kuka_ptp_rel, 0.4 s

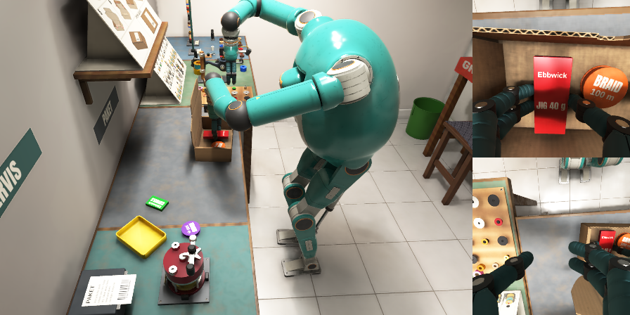R joints 79 79 -54 130 95 -92 -19, 366 -234 202, 0 0 -100, 1 100 0, 44, tips 0 -31 146, 12 30 146, -12 30 147. L joints 84 16 -71 79 69 -87 -16, 437 -72 33, -1 0 -100, 9 100 0, 39, tips 0 29 146, 12 -28 147, -12 -28 147. Torso joints 454. Base. Camera 410 1077 838, -4 -77 -63, -100 5 0

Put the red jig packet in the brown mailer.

R: GRIP(44.4)
L: PTP_REL {A1 -0.95, A2 -0.44, A3 -0.64, A4 -1.20, A5 -0.85, A6 1.16, A7 -0.70}
L: GRIP(24.8)
